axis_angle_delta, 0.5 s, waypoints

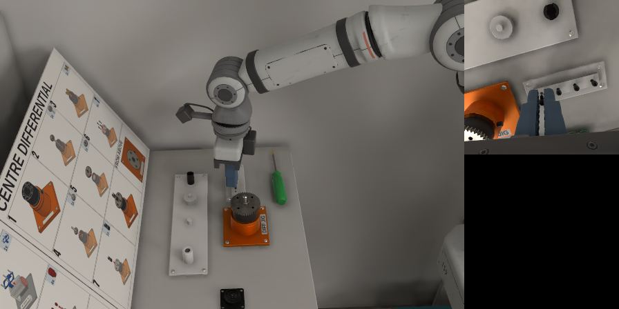R 606 -123 43, 1 0 -100, -16 -99 0, 5. Base. Camera 595 675 794, 1 -76 -65, -100 0 -2

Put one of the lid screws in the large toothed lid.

position: -0.1 0.1 5.2; rotation: 0.00 0.00 1.00 31.2; gripper: 0.0
base: 0.0 0.0 0.0
